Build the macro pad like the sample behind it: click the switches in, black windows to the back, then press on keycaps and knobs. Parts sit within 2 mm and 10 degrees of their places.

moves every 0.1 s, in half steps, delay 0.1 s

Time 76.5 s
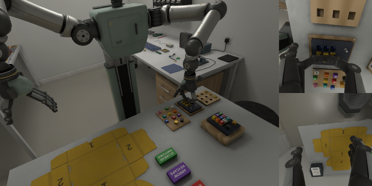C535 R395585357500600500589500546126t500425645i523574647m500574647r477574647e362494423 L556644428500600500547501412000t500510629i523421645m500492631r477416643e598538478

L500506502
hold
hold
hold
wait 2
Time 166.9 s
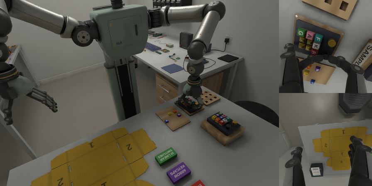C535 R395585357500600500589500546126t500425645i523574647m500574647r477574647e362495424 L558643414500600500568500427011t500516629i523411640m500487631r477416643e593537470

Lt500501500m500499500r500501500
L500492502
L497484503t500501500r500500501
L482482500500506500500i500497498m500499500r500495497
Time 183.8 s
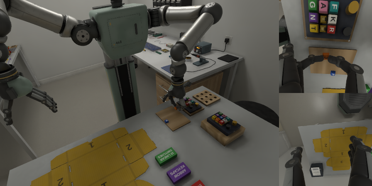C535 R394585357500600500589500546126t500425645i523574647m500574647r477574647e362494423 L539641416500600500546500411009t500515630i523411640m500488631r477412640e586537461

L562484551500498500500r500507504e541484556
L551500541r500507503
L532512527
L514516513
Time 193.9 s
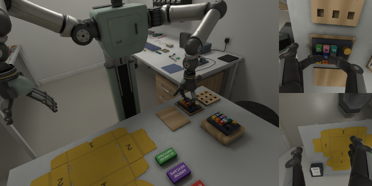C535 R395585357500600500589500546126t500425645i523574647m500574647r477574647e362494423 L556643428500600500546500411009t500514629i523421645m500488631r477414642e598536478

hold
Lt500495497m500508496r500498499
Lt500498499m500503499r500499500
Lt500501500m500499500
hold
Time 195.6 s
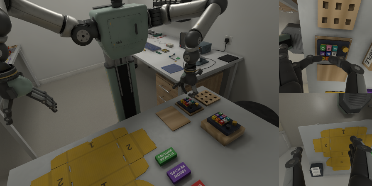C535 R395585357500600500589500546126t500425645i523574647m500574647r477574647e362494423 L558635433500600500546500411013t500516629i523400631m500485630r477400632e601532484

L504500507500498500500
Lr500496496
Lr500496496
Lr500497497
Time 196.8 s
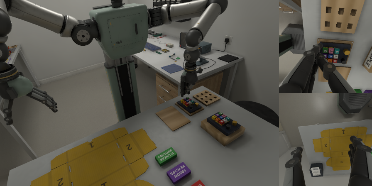C535 R395585357500600500589500546126t500425645i523574647m500574647r477574647e362494423 L558635434500600500547500412000t500479643i523484656m500468658r477480657e601532485

Lt500501497i500512485m500526484r500512484
Lt500514500i500508467m500524466r500506467
Lt500518501i500496459m500515455r500496460
Lt500520502i500490470m500514464r500491470
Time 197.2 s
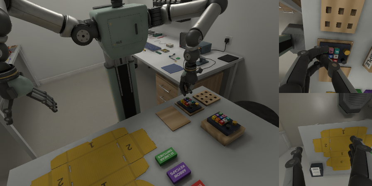C535 R395585357500600500589500546126t500425645i523574647m500574647r477574647e362494423 L558635434500600500547500412000t500482639i523500631m500472645r477498632e601532485

Lt500517504i500491488m500513472r500492485
Lt500509501i500495497m500502490
Lt500505501i500497498m500500496r500498498
Lt500502501m500501497
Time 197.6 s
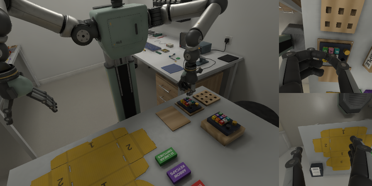C535 R395585357500600500589500546126t500425645i523574647m500574647r477574647e362494423 L558635434500600500547500412000t500500643i523490610m500486611r477490609e601532485

L502508500t500500501i500499498
L503518497m500501499
L503524497t500499501
L502528500m500501499
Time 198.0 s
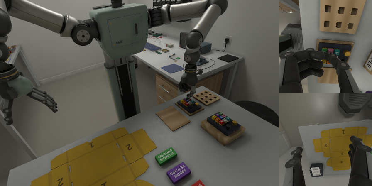C535 R395585357500600500589500546126t500425645i523574647m500574647r477574647e362494423 L559638434500600500547500412000t500501644i523489608m500487609r477489608e601534484

L500540502
L498554507t500500502m500501499
L495552514t500501503m500501500
L492538518t500507509
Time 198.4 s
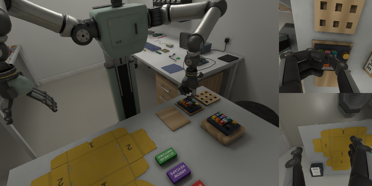C535 R394585357500600499589500546126t500425645i523574647m500574647r477574647e362494423 L560641431501600499547499412000t500492636i523489608m500488608r477489608e601536483

L493504520t500511512e503498503
L496474517t500514513e502480508
L508474498t500513510
L515486478t500510506
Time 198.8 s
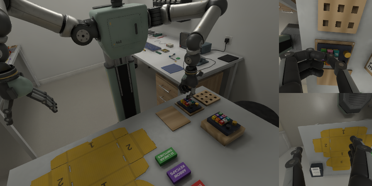C535 R395585357500600500589500546126t500425645i523574647m500574647r477574647e362494423 L559638433500600501547501412000t500499645i523489608m500489608r477489608e601534483

L512504481t500501500
L504524493t500500499
L500544502t500500499
L498558509t500501500
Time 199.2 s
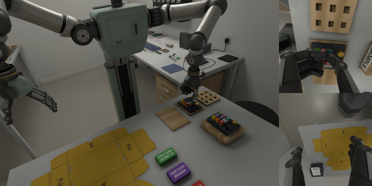C535 R394585357500600499589500546126t500425645i523574647m500574647r477574647e362494423 L561639428500600500547499412000t500498644i523489608m500489608r477489608e600534482

L495554514t500504502
L492542518t500506505
L491506523t500509508
L495474520t500510510
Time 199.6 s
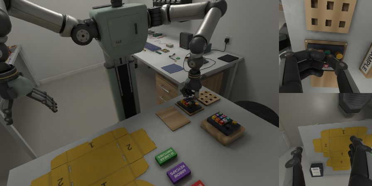C535 R394585357500600500589500546126t500425645i523574647m500574647r477574647e362494423 L562641427500600500547500412000t500492636i523489608m500489608r477489608e600536481

L506472499t500509508e498480500
L515484478t500507506
L512506481t500501502
L504524493t500499499
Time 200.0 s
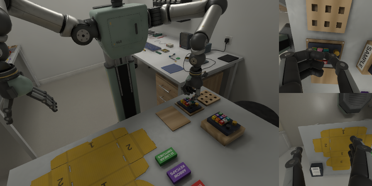C535 R395585357500600499589500546126t500425645i523574647m500574647r477574647e362494423 L563638425500600500547500412000t500502646i523489608m500489608r477489608e599533480

L500542502t500498499
L498556507
L495554514t500503502
L492542518
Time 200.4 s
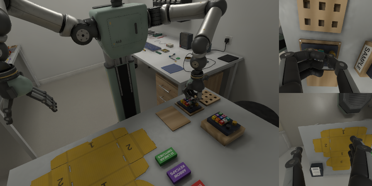C535 R394585357500600499589500546126t500425645i523574647m500574647r477574647e362494423 L564641423501600499547498412000t500492637i523489608m500489608r477489608e599535479

L491506523t500509509
L494474518t500510510
L513470486t500509508
L529480458t500507505
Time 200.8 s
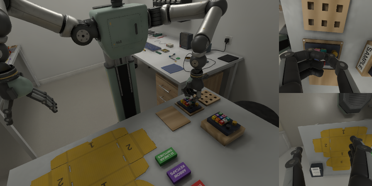C535 R395585357500600500589500546126t500425645i523574647m500574647r477574647e362494423 L564638424500600501547501412000t500498644i523489608m500489608r477489608e599534480

L522502464t500502501e486494477
L507522486t500499500e492508483
L500540502t500499500e498522490
L498556507
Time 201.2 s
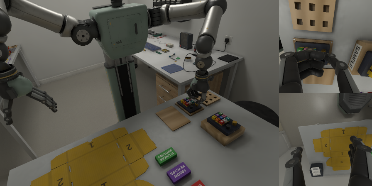C535 R394585357500600499589500546126t500425645i523574647m500574647r477574647e362494423 L568639417500600500547500412000t500497642i523489608m500489608r477489608e597533477

L495554514t500504503
L492542518t500507506
L491508521t500509509
L484476527t500511510
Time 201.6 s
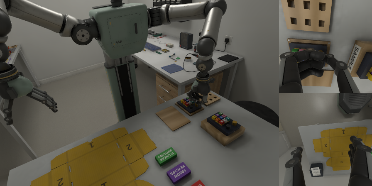C535 R395585357500600500589500546126t500425645i523574647m500574647r477574647e362494423 L568640416500600500547500412000t500494639i523489608m500489608r477489608e597534476

L461478534t500509508
L442492539t500507505
L456510530t500501501
L484524510t500498499
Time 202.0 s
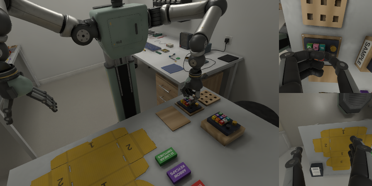C535 R394585357500600499589500546126t500425645i523574647m500574647r477574647e362494423 L559638423500600500547500412000t500502647i523489608m500489608r477489608e597534477

L499542502
L500558506e495530487
L497556513t500502502e495526489
L493542520t500505505
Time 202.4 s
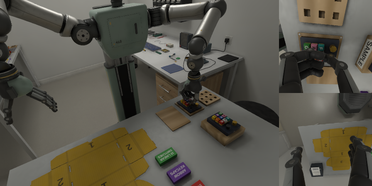C535 R395585357500600499589500546126t500425645i523574647m500574647r477574647e362494423 L560641420501600498547498412000t500492637i523489608m500489608r477489608e597535476

L491508523
L491476523t500509509
L488474528t500508508
L485484532t500506505
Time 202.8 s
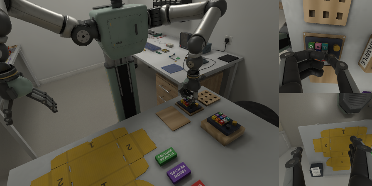C535 R395585357500600500589500546126t500425645i523574647m500574647r477574647e362495423 L559638423500600501547501412000t500498643i523489608m500489608r477489608e597534476

L490504525t500502501
L496524509t500500499
L500542502t500499499
L499556504
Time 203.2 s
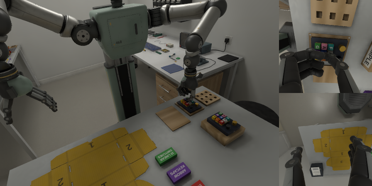C535 R394585357500600499589500546126t500425645i523574647m500574647r477574647e362494423 L557640426501600499547499412000t500497641i523489608m500489608r477489608e598535478

L497552511t500502503
L494540518t500504506
L491506523t500510510e500498500
L491476523t500511511e501480506
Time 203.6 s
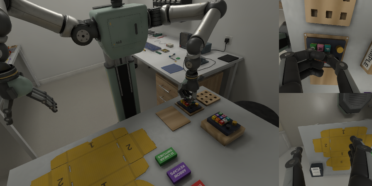C535 R395585357500600500589500546126t500425645i523574647m500574647r477574647e362494423 L558641425500600500547499412000t500492637i523489608m500489608r477489608e598536477

L495476514t500511510
L499486504
Lt500500499
L502498501t500497497
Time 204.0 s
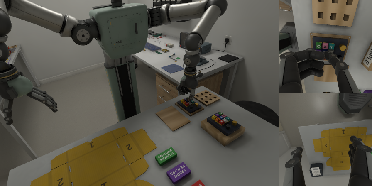C535 R394585357500600500589500546126t500425645i523574647m500574647r477574647e362494423 L556637427500600500547500412000t500503648i523489608m500489608r477489608e598533478

L501500504
L492498518
L485500531
L488510526
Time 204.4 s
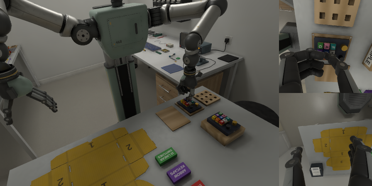C535 R395585357500600500589500546126t500425645i523574647m500574647r477574647e362494423 L555637430500600500547500412000t500500645i523489608m500489608r477489608e599533480

L496524509
L500540502
L499556504
L498552509
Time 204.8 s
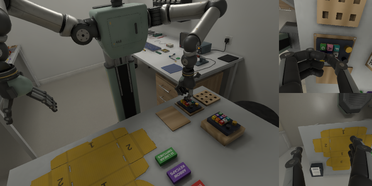C535 R394585357500600499589500546126t500425645i523574647m500574647r477574647e362494423 L555641430500600499547499412000t500492637i523489608m500489608r477489608e599536479

L496538516t500507507
L495504520t500511510
L492474518t500512511
L482472502t500511509e491480490
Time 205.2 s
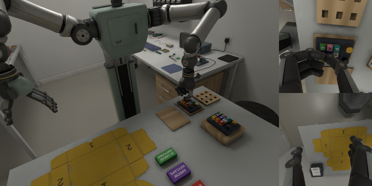C535 R395585357500600500589500546126t500425645i523574647m500574647r477574647e362494423 L554639431500600501547501412000t500496642i523489608m500489608r477489608e599535479

L470484489t500509506
L477506491t500502501
L493524496t500498499
L500542502
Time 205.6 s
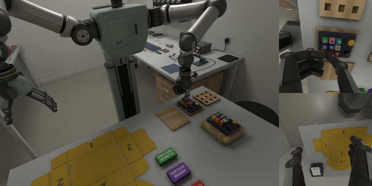C535 R394585357500600499589500546126t500425645i523574647m500574647r477574647e362494423 L550638429500600500547500412000t500501646i523489608m500489608r477489608e597534476

L500558506t500499500
L495554514t500502502
L491542521t500504505
L493506520t500508508
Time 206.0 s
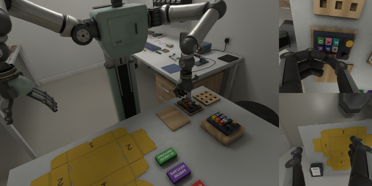C535 R395585357500600499589500546126t500425645i523574647m500574647r477574647e362494423 L551641427500600499547499412000t500491636i523489608m500489608r477489608e596536475

L496474517t500509510
L508472498t500509508
L515484478t500507505
L512506481t500502501
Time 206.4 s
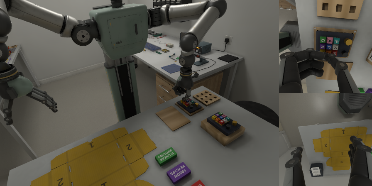C535 R395585357500600499589500546126t500425645i523574647m500574647r477574647e362494423 L552638427500600500547500412000t500500645i523489608m500489608r477489608e597534476

L506524492e493508487
L502540501t500499499
L500556506
L497552513t500503503
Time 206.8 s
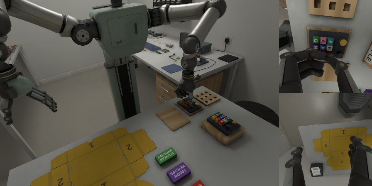C535 R394585357500600499589500546126t500425645i523574647m500574647r477574647e362494423 L553640423501600499547499412000t500494640i523489608m500489608r477489608e596535474

L494540518t500507507
L495506520t500509509
L498474517t500511511
L508472498t500510509
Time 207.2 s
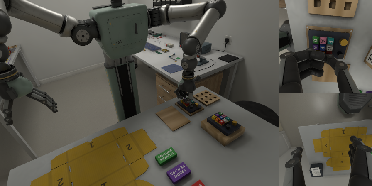C535 R394585357500600500589500546126t500425645i523574647m500574647r477574647e362494423 L553640424500600501547501412000t500494640i523489608m500489608r477489608e595535474

L515484478t500509506
L512506481t500502501
L504524493t500499499
L500542502
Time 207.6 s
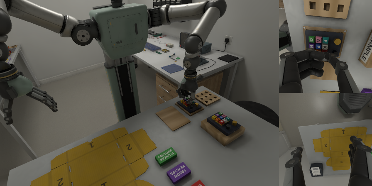C535 R394585357500600499589500546126t500425645i523574647m500574647r477574647e362494423 L555639420500600500547500412000t500500645i523489608m500489608r477489608e595535473

L500558506
L495554514t500503502
L493542520
L491508523t500508508e500496500
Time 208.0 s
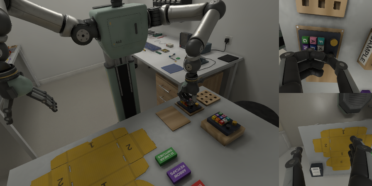C535 R394585357500600500589500546126t500425645i523574647m500574647r477574647e362494423 L556641418500600499547499412000t500491636i523489608m500489608r477489608e595536472

L494474518t500510510
L511470485t500509508
L524480457t500507505
L519502462t500501501
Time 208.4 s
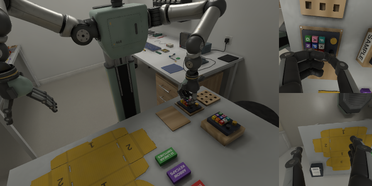C535 R395585357500600499589500546126t500425645i523574647m500574647r477574647e362494423 L557637417500600500547500412000t500501645i523489608m500489608r477489608e594533472

L507522488
L502540501t500499499
L500556506
L497554513t500503503
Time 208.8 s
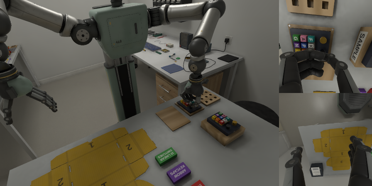C535 R394585357500600499589500546126t500425645i523574647m500574647r477574647e362494423 L559639412500600499547499412000t500495640i523489608m500489608r477489608e593534470

L494542518
L491508523t500508508
L490476525t500510510
L483474537t500508508
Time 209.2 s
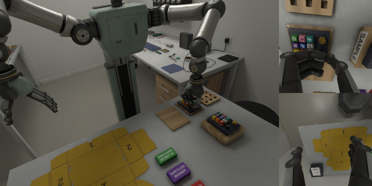C535 R395585357500600500589500546126t500425645i523574647m500574647r477574647e362494423 L559638413500600501547501412000t500498643i523489608m500489608r477489608e593534470

L473482548t500506505e514486521
L458490570t500501501e511490520
L450494580t500498499e514496521
L454498573e510500516
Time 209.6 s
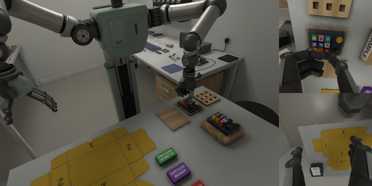C535 R394585357500600499589500546126t500425645i523574647m500574647r477574647e362494423 L552636424500600500547500412000t500502647i523489608m500489608r477489608e595532474

L466500556
L483500531t500499499
hold
hold
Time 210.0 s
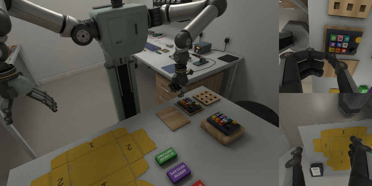C535 R394585357500600500589500546126t500425645i523574647m500574647r477574647e362494423 L546636434500600500547500412000t500500645i523489608m500489608r477489608e597532476

hold
L498472507
L493444514
L492422518e496434517
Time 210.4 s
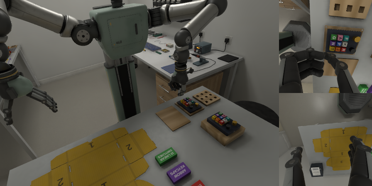C535 R395585357500600500589500546126t500425645i523574647m500574647r477574647e362494423 L546632434500600500547500412000t500500645i523489608m500489608r477489608e597531477

L491412521e493422520
L490414519e492428525
L492428518e487436524
L497448513e490450519
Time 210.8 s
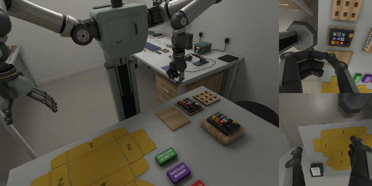C535 R394585357500600500589500546126t500425645i523574647m500574647r477574647e362494423 L543613438500600500547500412000t500500645i523489608m500489608r477489608e595513483

L498468509
L499484504
hold
hold
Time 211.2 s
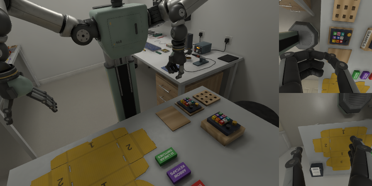C535 R395585357500600500589500546126t500425645i523574647m500574647r477574647e362494423 L543608439500600500547500412000t500500645i523489608m500489608r477489608e595510485

hold
Lt500501500i500500501
L501500504t500511504i500497511m500497511r500497511
Lt500535508i500480531m500480531r500480531
Lt500560504i500454537m500454537r500454537
Lt500564496i500445524m500445524r500445524
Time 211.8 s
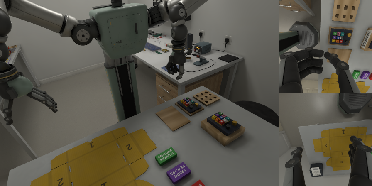C535 R395585357500600500589500546126t500425645i523574647m500574647r477574647e362494423 L543608439500600500547500412010t500511649i523484623m500483623r477484623e595510485

Lt500547492i500462508m500462508r500462508
Lr500483500
Li500492498m500492498r500491498
Li500495499m500495499r500495499
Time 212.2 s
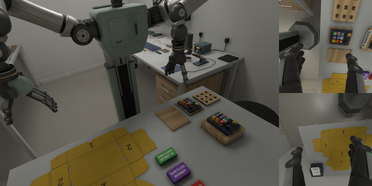C535 R395585357500600500589500546126t500425645i523574647m500574647r477574647e362494423 L543608439500600500547500412125t500573646i523431648m500430648r477430648e595510485

hold
hold
hold
hold
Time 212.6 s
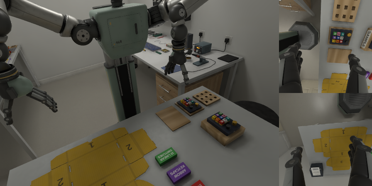C535 R395585357500600500589500546126t500425645i523574647m500574647r477574647e362494423 L543608439500600500547500412126t500575645i523426647m500426647r477426647e595510485

hold
hold
hold
hold
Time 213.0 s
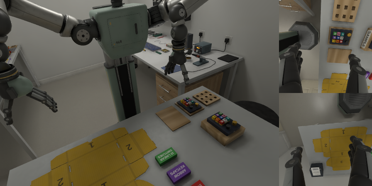C535 R395585357500600500589500546126t500425645i523574647m500574647r477574647e362494423 L543608439500600500547500412126t500576645i523426647m500426647r477426647e595510485

hold
hold
hold
hold
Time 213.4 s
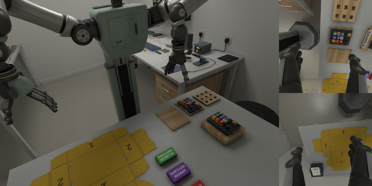C535 R395585357500600500589500546126t500425645i523574647m500574647r477574647e362494423 L543608439500600500547500412126t500576645i523426647m500426647r477426647e595510485

done
